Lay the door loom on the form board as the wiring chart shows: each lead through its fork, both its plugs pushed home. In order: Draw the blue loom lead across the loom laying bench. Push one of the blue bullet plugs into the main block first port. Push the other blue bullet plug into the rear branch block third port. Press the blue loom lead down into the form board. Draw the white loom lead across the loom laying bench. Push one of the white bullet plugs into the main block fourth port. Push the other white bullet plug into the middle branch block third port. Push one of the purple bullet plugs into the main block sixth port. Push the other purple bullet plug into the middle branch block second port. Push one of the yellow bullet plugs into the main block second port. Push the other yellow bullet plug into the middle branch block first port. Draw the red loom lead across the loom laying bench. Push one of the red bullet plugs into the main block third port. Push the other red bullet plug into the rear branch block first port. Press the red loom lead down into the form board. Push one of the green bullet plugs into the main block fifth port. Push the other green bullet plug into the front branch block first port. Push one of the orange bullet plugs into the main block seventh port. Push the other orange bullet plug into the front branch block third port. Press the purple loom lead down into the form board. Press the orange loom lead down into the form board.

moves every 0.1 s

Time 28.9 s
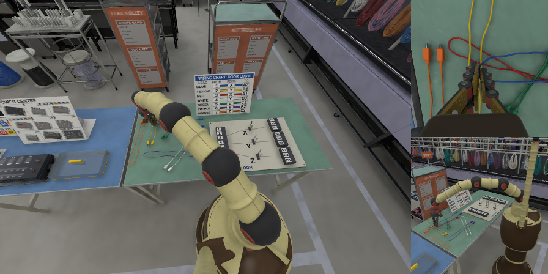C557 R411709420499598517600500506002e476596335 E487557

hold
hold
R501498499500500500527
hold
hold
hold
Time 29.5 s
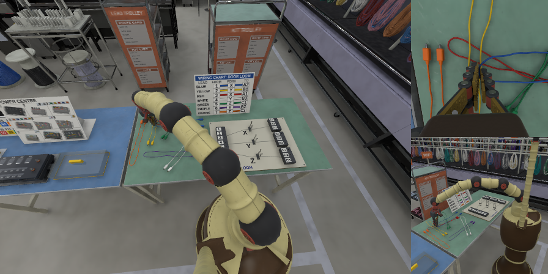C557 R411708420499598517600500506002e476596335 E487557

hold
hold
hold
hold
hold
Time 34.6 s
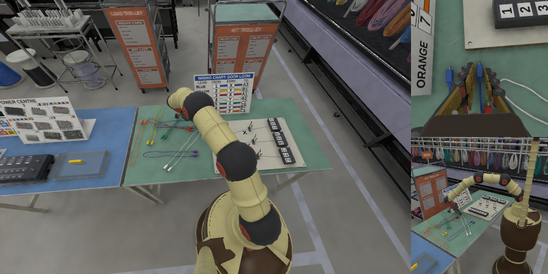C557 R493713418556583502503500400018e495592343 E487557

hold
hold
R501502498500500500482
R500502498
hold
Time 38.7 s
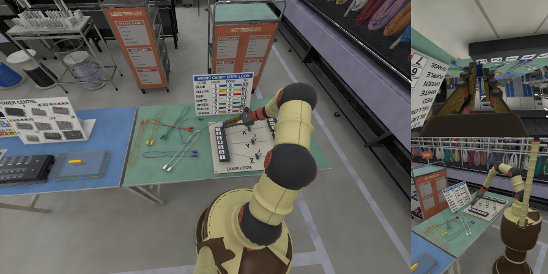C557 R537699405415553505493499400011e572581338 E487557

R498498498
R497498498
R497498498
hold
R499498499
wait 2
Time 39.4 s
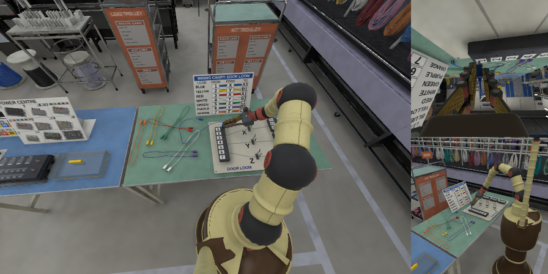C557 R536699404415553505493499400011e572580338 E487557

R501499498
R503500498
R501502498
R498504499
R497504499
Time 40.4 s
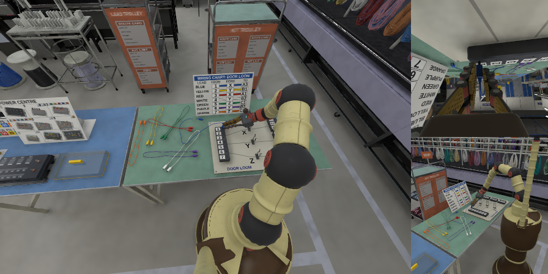C557 R536701404415553505493499400011e572582339 E487557

R499503499
R499505499
R498506499
R497507499
R497509500
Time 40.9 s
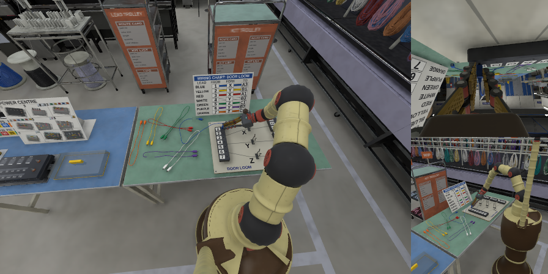C557 R536703405415552505493499400011e573584341 E487557

R496511500
R496509500
R496512499
R499499499500501499500
hold
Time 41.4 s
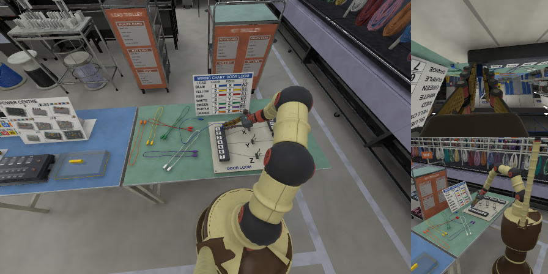C557 R536704405414551505493499400011e573586342 E487557

hold
hold
hold
hold
R498499499501500498500
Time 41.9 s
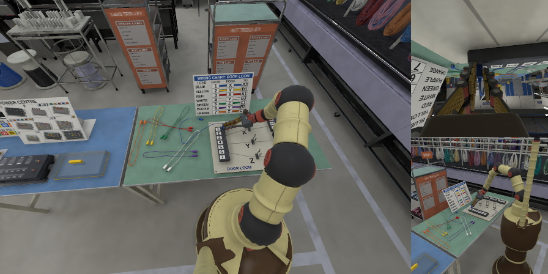C557 R536704405415552505493499400011e573585341 E487557

R498500499
hold
R499500499500501500500
hold
hold
R499498499
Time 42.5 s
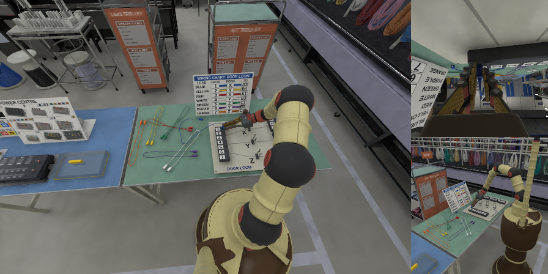C557 R536704405415552506493499400011e573584340 E487557

hold
hold
hold
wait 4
R499498499500500500510
R499498499500500500507
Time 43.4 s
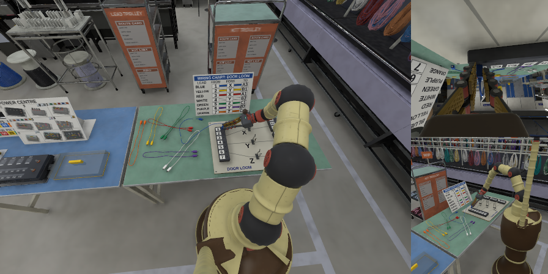C557 R536703404415553506492499400011e572583340 E487557

hold
hold
hold
hold
R501498498
R507496498
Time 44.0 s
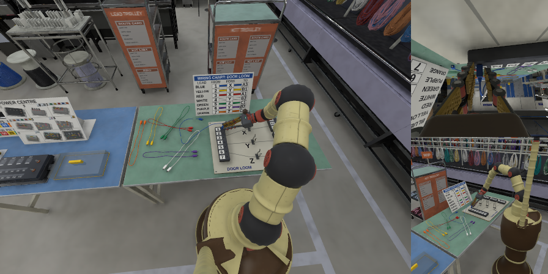C557 R536703404415553506492499400019e573583340 E487557

R513491498501500500500
R515479499501500499500
R512466500501500498500
R501456503500500493500
R488453506499500489500
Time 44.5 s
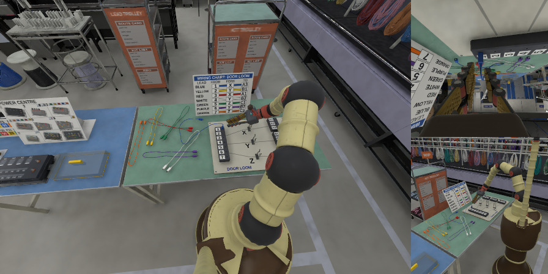C557 R541692405418556507492500400019e572574334 E487557

R477454510499501484500
R473460513498501480500
R470470515498501476500
R469481516498502474500
R467487516497502473500
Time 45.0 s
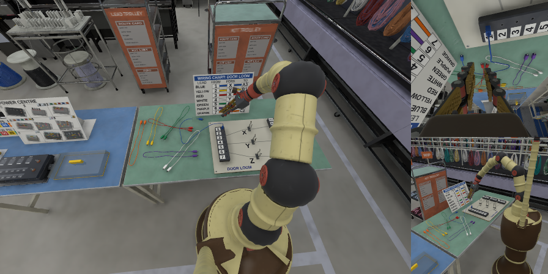C557 R529675412443582506489500401019e554555325 E487557

R467489516497502472500
R466491517497502472500
R466494517498502472500
R467499517497502473500
R468505516497502473500
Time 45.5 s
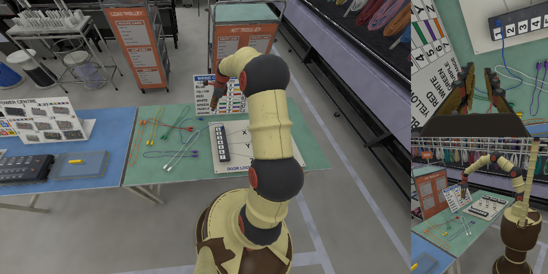C557 R513672422489599501486499401019e533554328 E487557

R469515516497502473500
R470523515497502474500
R473531514497502476500
R476535512497502478500
R480537509497502481500
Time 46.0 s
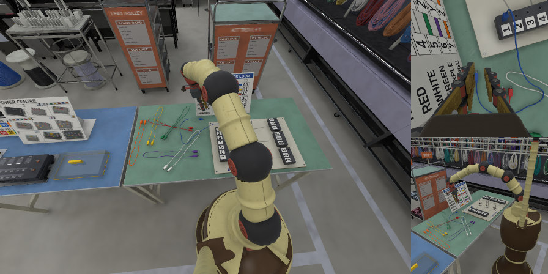C557 R498684430532595494482500402019e511575343 E487557

R484537507497501483500
R487536506497501486500
R489533505498501488500
R493526503499500491500
R497517501499500494500
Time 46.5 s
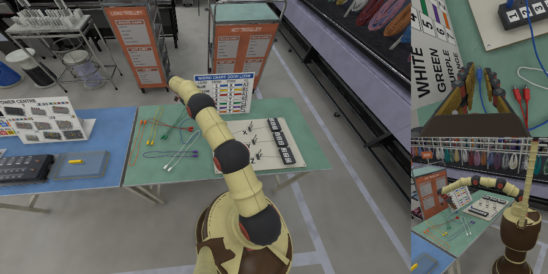C557 R490701434554584489480500402019e497604352 E487557

hold
R502501498
hold
hold
hold
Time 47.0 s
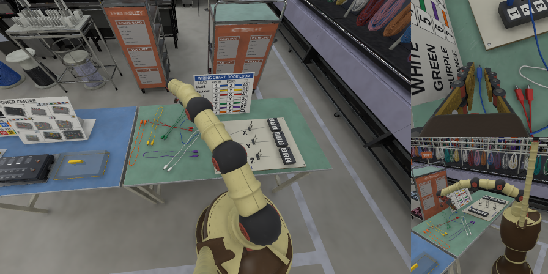C557 R490703434555583489480500402019e496608353 E487557

hold
R503498499
hold
R503498498
hold
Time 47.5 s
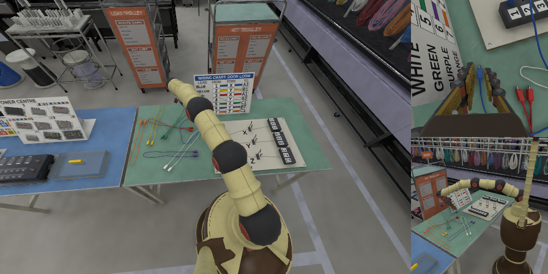C557 R490703435555583489480500402019e496607353 E487557

hold
hold
R502503499
R502509499500501501500
R503516499500502501500
R502520499
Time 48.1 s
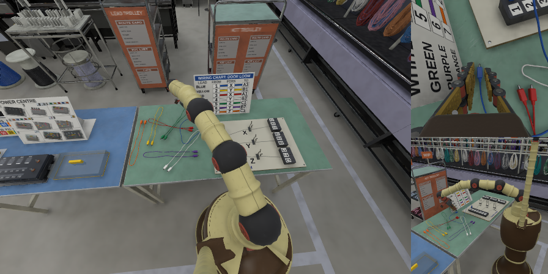C557 R490707435554583488479500402019e496610354 E487557

R502519498
R501514498
R501507499
R501503498
hold
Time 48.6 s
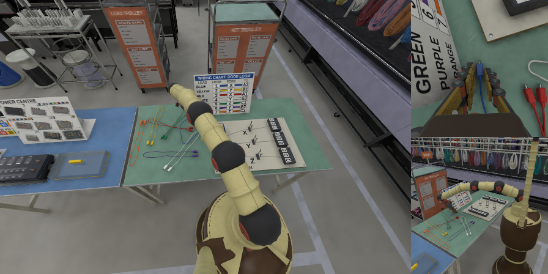C557 R490713435554583488478500402019e496615355 E487557

hold
hold
R502500498500500500481
hold
hold
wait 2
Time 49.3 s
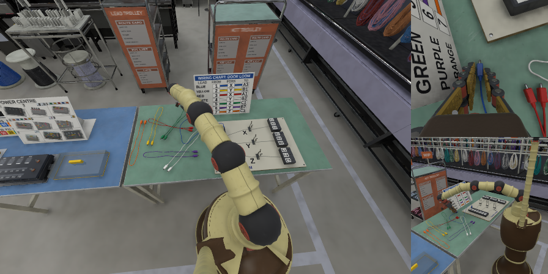C557 R490714435554583488478501402013e496615355 E487557

hold
hold
hold
hold
hold
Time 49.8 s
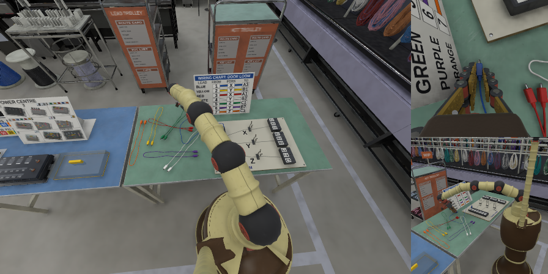C557 R490714435555583488478501402012e496615355 E487557

hold
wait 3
R502492498
R502482498
R502465498
R503452497
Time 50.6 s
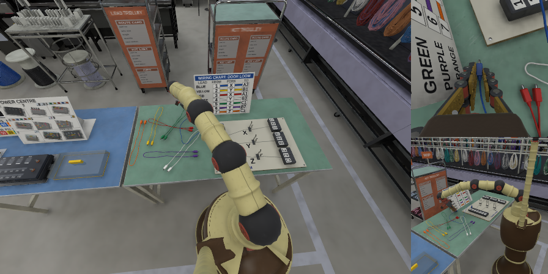C557 R491707434555583488479500402011e497610354 E487557

R509446494499499501500
R517447489499497501500
R527451483499495502500
R534454478500493502500
R541458473500492502500
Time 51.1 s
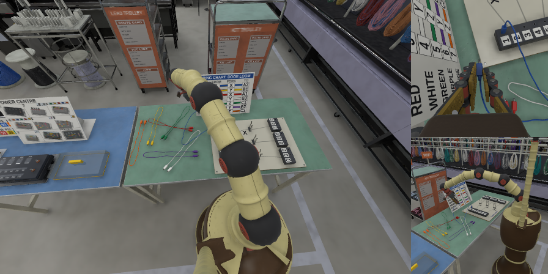C557 R500683428553584492486500401011e504582345 E487557

R544463469500491503500
R547469465499490503500
R550475463499490503500
R555483466499491502500
R560491474
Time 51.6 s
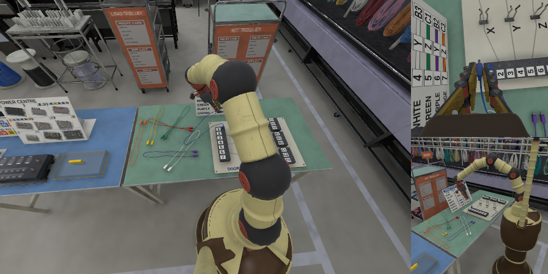C557 R523668412549587502503500400011e520554325 E487557

R563505486499501498500
R563517498500505495500
R562525504500507494500
R560526504500508494500
R560524501500507496500
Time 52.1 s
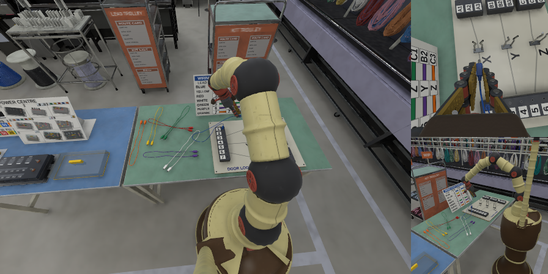C557 R554677409554584497496499400011e531555328 E487557

R559520499501505498500
R554516497501504499500
R548514496501503499500
R541512497
R534509498500501499500
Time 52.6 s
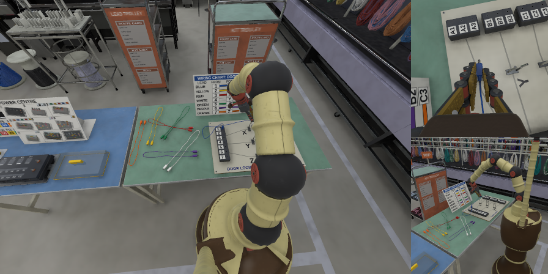C557 R580686408555583493489499401011e542560332 E487557

R524506498
R515503498
R507501497
R502499498
hold
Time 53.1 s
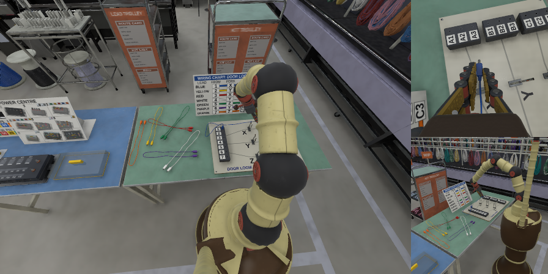C557 R587688407555583493488499401011e546561333 E487557

hold
hold
hold
R498498499
hold
hold
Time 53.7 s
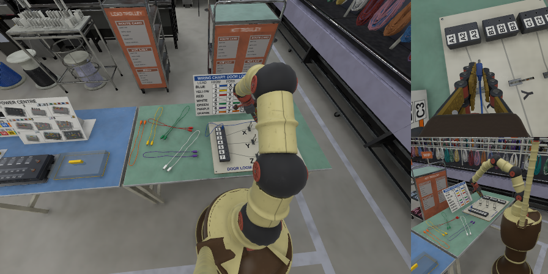C557 R587688407555583493488499401011e545561333 E487557

hold
R501503499501501500500
R502509499
R506516498
R510521498501500500500
R514523498
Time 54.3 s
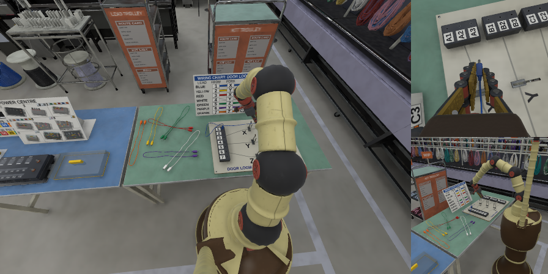C557 R589695407555583493487500401011e547565335 E487557

R516524498
R521521497
R525516496
R532504495
R537493495501499502500
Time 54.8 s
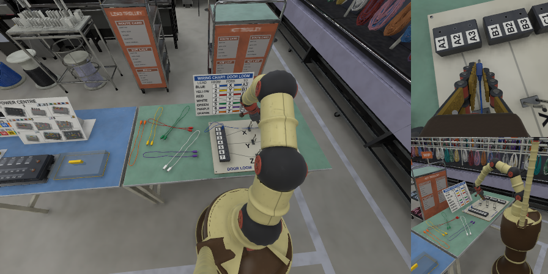C557 R601705405555583493487500401011e553570338 E487557

R538483496501496511500
R535478497501494521500
R532477498502494528500
R531481499502495530500
R531487501502497531500
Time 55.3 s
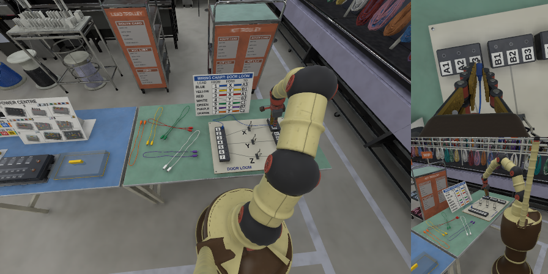C557 R618696405523597499495500400011e572562330 E487557

R532491503501499531500
R533493503501499531500
R534495502502500531500
R536498501502501530500
R538502501502502528500
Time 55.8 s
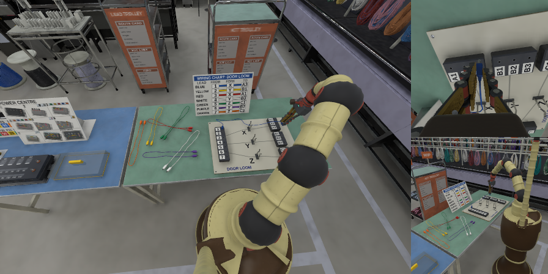C557 R636694406471596501496500400011e599577331 E487557

R535506500502504525500
R530508500502505523500
R521506498502506523500
R504504497503507526500
R488501495504508527500
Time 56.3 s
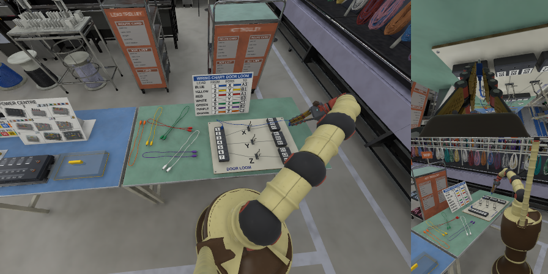C557 R649697406434575509486500401011e620611331 E487557

R477499495503506522500
R472496495503504515500
R472497496502503510500
R477497496501502507500
R485498497500501505500
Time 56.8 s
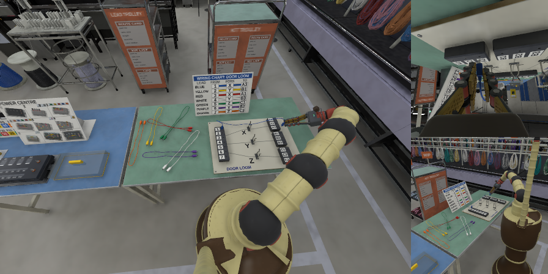C557 R638697405419555518479501402011e623613329 E487557

R491498498
hold
hold
hold
hold
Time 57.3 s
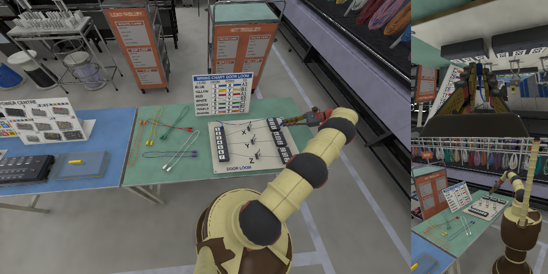C557 R636697405417553518478500402011e622612329 E487557

hold
R498498498
hold
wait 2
R498502501
R497506502
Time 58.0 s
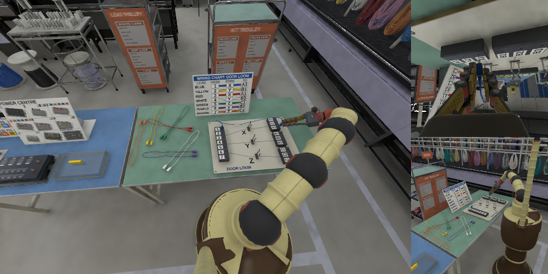C557 R635698405417553518478500402011e622612329 E487557

R495507502
R495505501501501500500
R497503499
R499502498
R500501498
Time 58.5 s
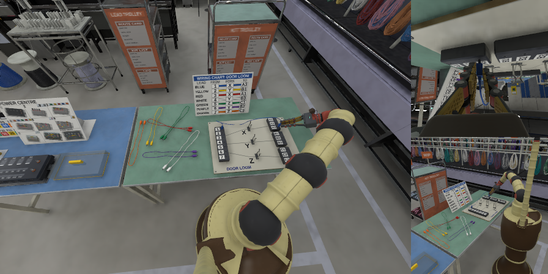C557 R634701406417553519478501403011e622614330 E487557

hold
hold
hold
R499500498
R498502498
R498504498
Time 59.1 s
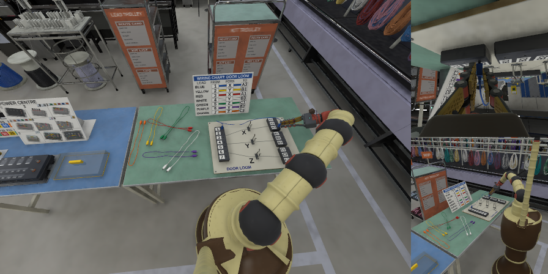C557 R634701406417553519478501403011e622615330 E487557

R498506499
R497507499
R497509499
R496510499
R496510499
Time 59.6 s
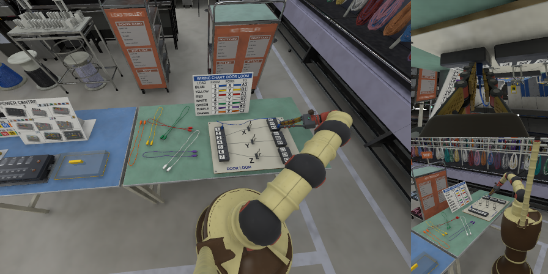C557 R634703407417552519478501402011e623618331 E487557

R496511499
R495514499
R499499499500500500500
R499499499499500499500
hold
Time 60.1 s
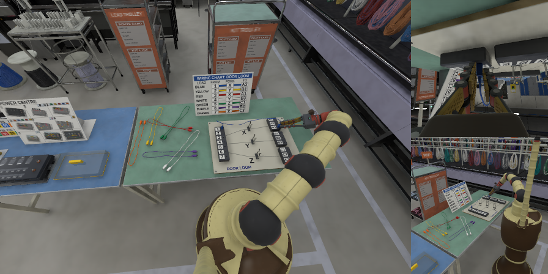C557 R634703406416552518478500402011e623619331 E487557

hold
hold
hold
R498499498
hold
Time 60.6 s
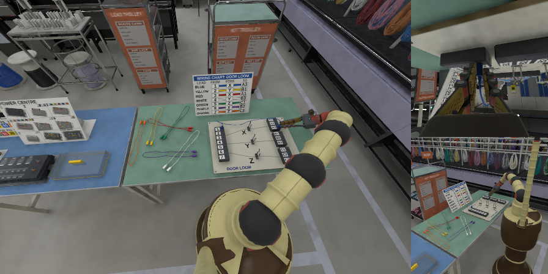C557 R634703406417552519478501402011e622617330 E487557

R498500498500500499500
hold
hold
R499498498500500500500
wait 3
R499498498500500500510
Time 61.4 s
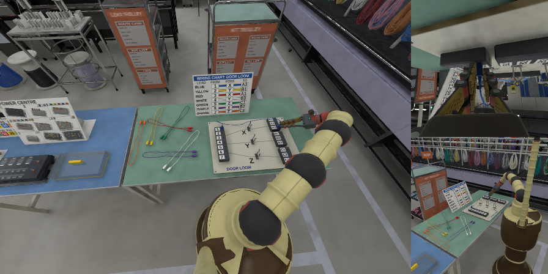C557 R634703406417552519478501402011e622617330 E487557

R499498498500500500507
hold
hold
hold
hold
R501497499
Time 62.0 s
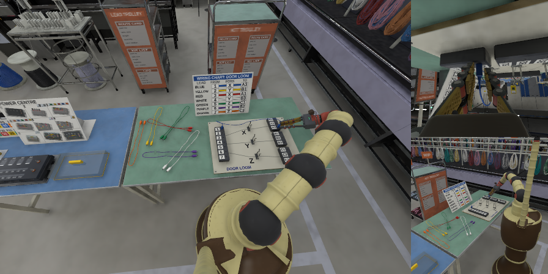C557 R634703406417552519478501402019e622617330 E487557

R506494497499500499500
R511488496
R514476495
R509465495500500498507
R497455496499499496500
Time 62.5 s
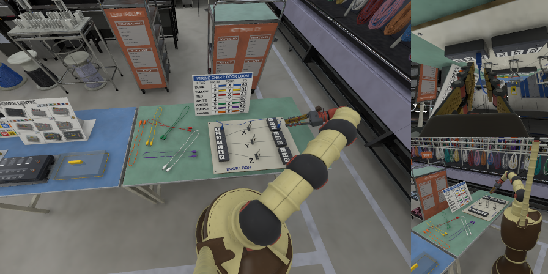C557 R639693404418554519478500402019e623614328 E487557

R481452496499497494500
R469453496498496490500
R463460496497494486500
R458471496497492481500
R456482495497491478500
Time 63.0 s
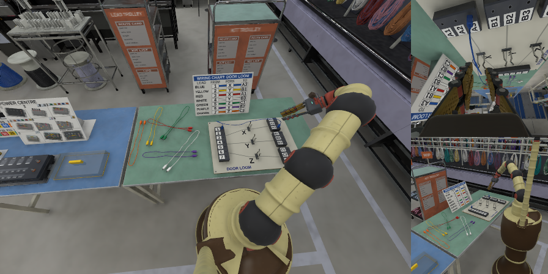C557 R623675403432573509487500401026e608581327 E487557

R456487495498490475500
R456490494499490475500
R456493495501491475500
R459497496508493478500
R466499498521495484500
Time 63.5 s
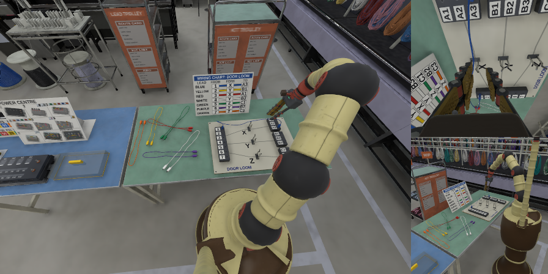C557 R602672401466594507502508400026e581555321 E487557

R475501498529497490500
R486501497527498494500
R493501498518500497500
R498501500509500499500
R499500501
